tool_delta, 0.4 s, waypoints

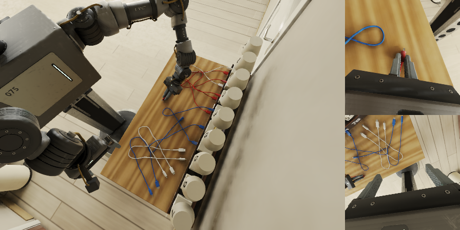R -252 518 38, 0 100 0, -67 0 -74, 110. L -82 862 435, -52 77 -38, -59 0 80, 11. Camera 1728, -4 94 34, 100 4 0

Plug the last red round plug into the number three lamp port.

R500500500 L501501499500500500489
